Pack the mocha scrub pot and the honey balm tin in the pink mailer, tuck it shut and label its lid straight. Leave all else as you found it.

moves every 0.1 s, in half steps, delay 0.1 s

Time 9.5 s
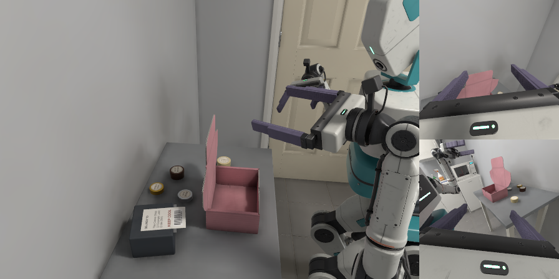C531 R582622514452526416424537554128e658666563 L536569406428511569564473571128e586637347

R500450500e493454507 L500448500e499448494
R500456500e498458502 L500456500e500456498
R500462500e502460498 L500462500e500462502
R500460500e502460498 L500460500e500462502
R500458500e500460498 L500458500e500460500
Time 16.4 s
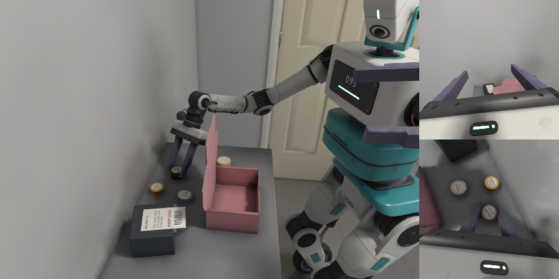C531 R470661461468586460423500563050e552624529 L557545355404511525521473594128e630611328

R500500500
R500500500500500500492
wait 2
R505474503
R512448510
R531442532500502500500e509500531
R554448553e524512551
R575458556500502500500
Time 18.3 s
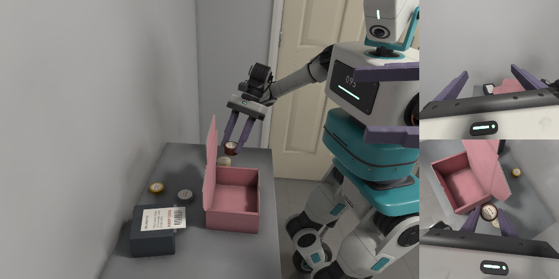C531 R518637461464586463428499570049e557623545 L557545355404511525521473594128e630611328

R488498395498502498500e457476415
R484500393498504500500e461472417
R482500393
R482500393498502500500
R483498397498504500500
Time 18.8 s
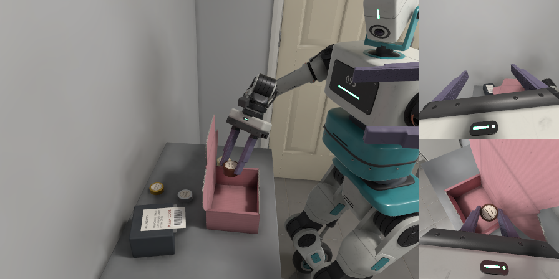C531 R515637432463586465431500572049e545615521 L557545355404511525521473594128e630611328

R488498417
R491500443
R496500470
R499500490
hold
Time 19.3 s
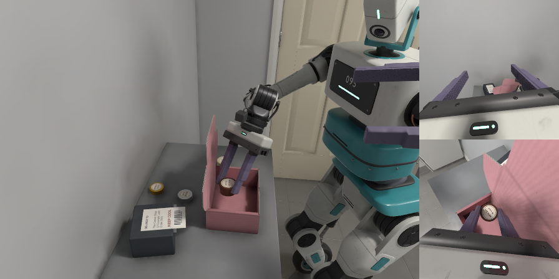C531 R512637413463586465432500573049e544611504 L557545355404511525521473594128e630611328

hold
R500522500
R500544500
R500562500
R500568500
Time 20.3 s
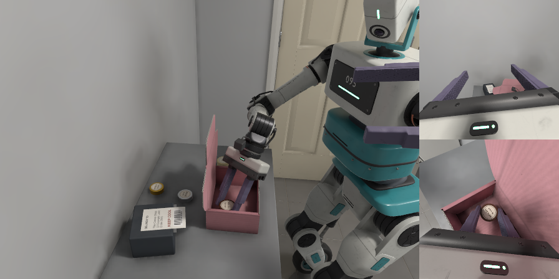C531 R512658413462586465432500573049e548620508 L557545355404511525521473594128e630611328

R500508500
hold
hold
R500500500
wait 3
R507476507
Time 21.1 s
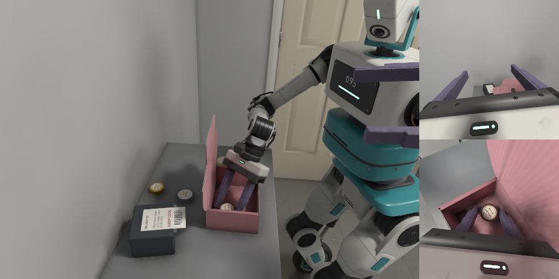C531 R512660413463586465432500573061e549621508 L557545355404511525521473594128e630611328

R514450512
R519428517e488484502
R520420523500500500506
R520424541
R520440564500502500500e479466552
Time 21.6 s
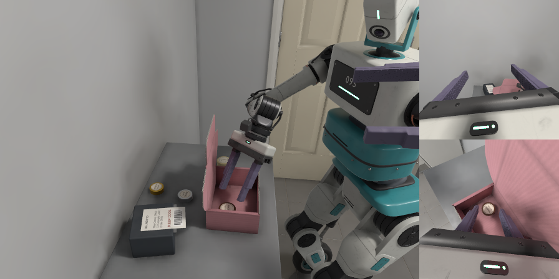C531 R516644418462585464432500573061e547618509 L557545355404511525521473594128e630611328

R515466585e485474579
R509490600
R508500606
R508500606502502500500
R508502606
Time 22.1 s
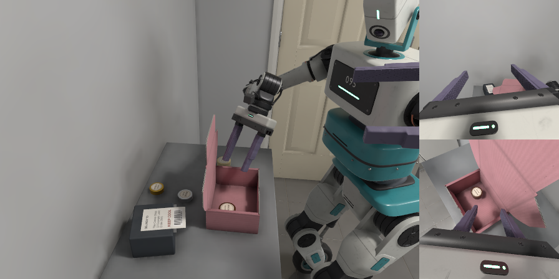C531 R520637443461585464433500574067e546614531 L557545355404511525521473594128e630611328

R506502606
R501502605500502500500
R493504602
R469508593
R443512579
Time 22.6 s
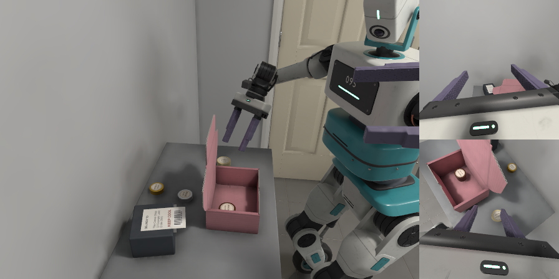C531 R519637471460585465433500575067e558611560 L557545355404511525521473594128e630611328

R419516554500502500500
R406520532
R400520519
R399518511500502502500
R398518497
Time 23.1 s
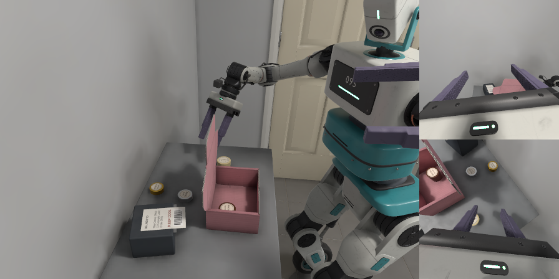C531 R496642483461585465434500575067e562608567 L557545355404511525521473594128e630611328

R400520480498502502500
R411518457
R424514434500502502500
R439510414
R451510404
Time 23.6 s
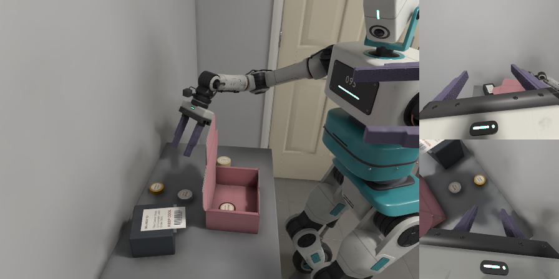C531 R471647473460585465435501576067e551610550 L557545355404511525521473594128e630611328

R459508401501502504500
R462506405
R470504422
R479504442
R489502467
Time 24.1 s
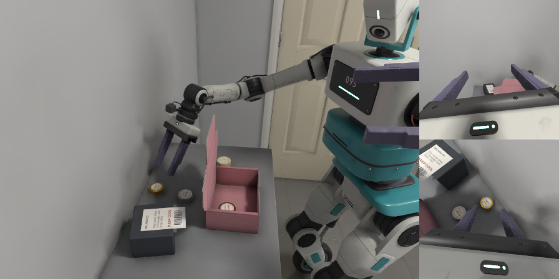C531 R461649450459584465436500577067e542608526 L557545354404511525521473594128e630611328

hold
hold
hold
R493514493
R484532486
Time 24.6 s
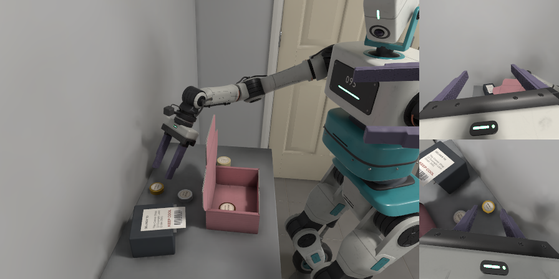C531 R460649447458584465436500577067e541607522 L557545355404511525521473594128e630611328

R479544481
R479544479
R481538483
R484530486498502500472
R491516491
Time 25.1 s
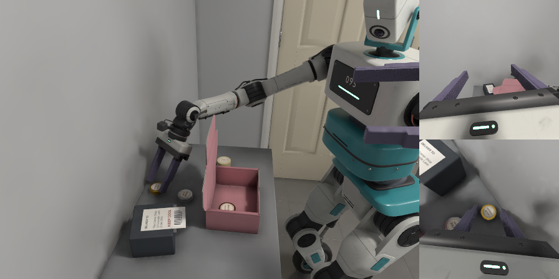C531 R454661442458584465436500577067e541608512 L557545355404511525521473594128e630611328

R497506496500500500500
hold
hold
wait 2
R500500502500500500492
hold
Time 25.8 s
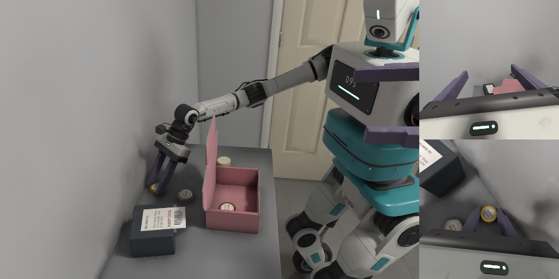C531 R454662442458584465436500577046e541607511 L557545355404511525521473594128e630611328

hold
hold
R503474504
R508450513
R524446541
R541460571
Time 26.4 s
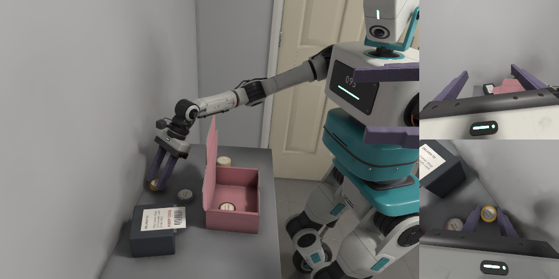C531 R455655444458584465436500577047e541607519 L557545355404511525521473594128e630611328

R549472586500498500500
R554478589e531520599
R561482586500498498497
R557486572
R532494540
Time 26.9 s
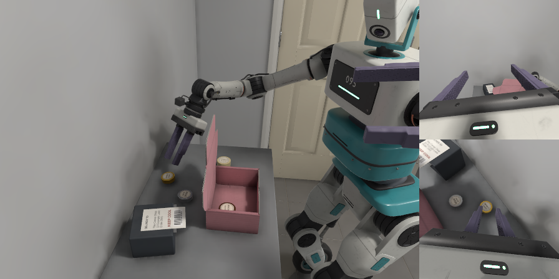C531 R468648465458583465436500576038e547611541 L557545355404511525521473594128e630611328

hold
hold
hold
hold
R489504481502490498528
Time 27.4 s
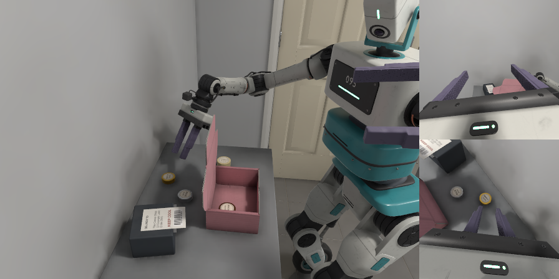C531 R472647470458584465435500576039e550611546 L557545355404511525521473594128e630611328

R478506463504478497500
R475508457504476497500
R480506462502480498500
R489502477500488500500
R495500495500496500500
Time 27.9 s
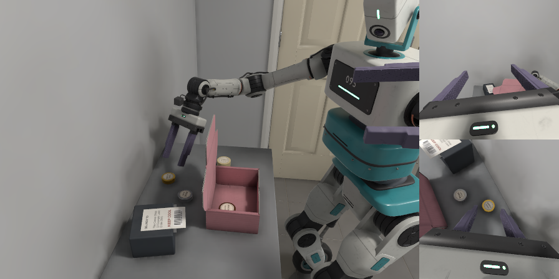C531 R468649461467586460424500565067e545608537 L557545355404511525521473594128e630611328

hold
hold
R495518493
R488534488
R485544484
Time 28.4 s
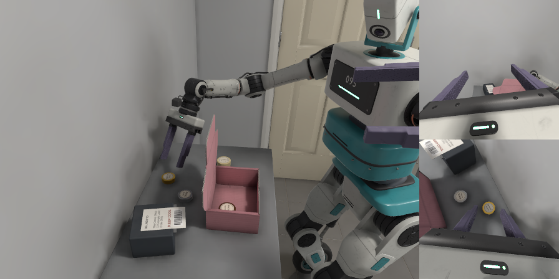C531 R467650460467585460423500564067e544608535 L557545355404511525521473594128e630611328

R485546482
R485540484
R488530488500500502472
R495516493
R500508498
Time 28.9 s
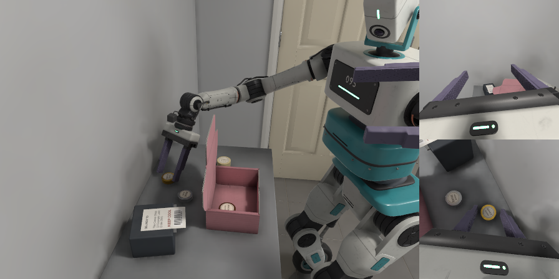C531 R463661456467586460423500563067e544611529 L557545355404511525521473594128e630611328

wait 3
R500500500500500500491
hold
hold
R503478504
R509454509
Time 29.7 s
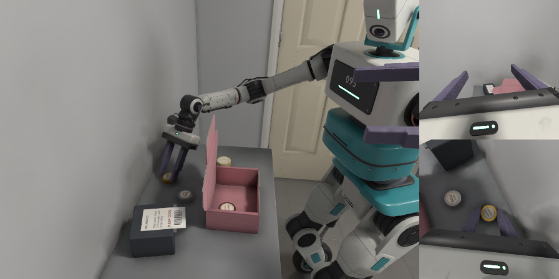C531 R463661456467585460423500563047e544611529 L557545355404511525521473594128e630611328

R530444528
R551452547500502498500
R566464561500504498500
R574472562
R583476552500502498500
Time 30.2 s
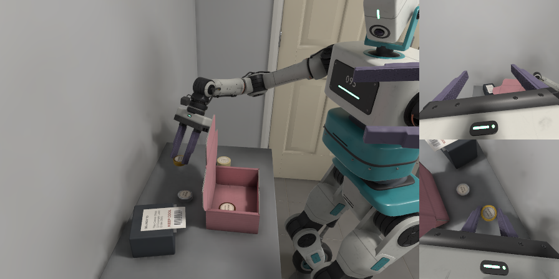C531 R475649467466585461424499565047e548610543 L557545355404511525521473594128e630611328

R589476541500504498500
R593476527502504498500
R595476512502504498500
R597478498
R597478486500502498500e516508514
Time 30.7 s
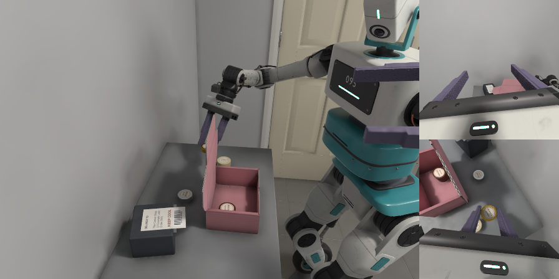C531 R500642474464586462427499568047e558609561 L557545355404511525521473594128e630611328

R590478466500504498500e496510488
R577482444500504498500e476514461
R549488422500504498500
R523494408500504500500
R503498400500504500500
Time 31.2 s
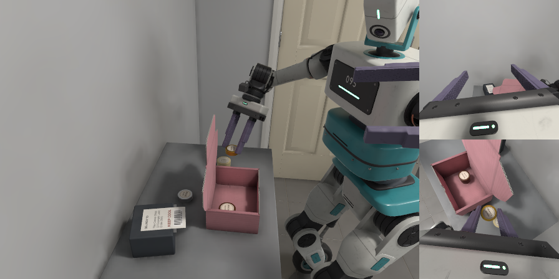C531 R519637460464586464429500571047e555612555 L557545355404511525521473594128e630611328

R493500400
R489502400498504500500
R490502404
R491500425
R494500448498502500500
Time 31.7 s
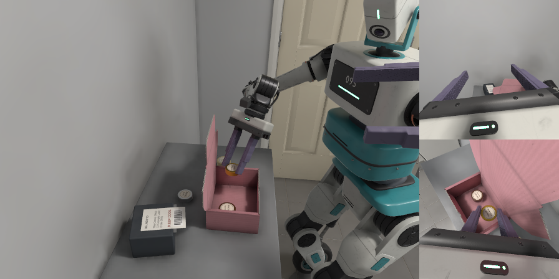C531 R517638434463586465431500573047e545613527 L557545355404511525521473594128e630611328

R496500472
hold
hold
hold
R500520500 L483520509492508497460
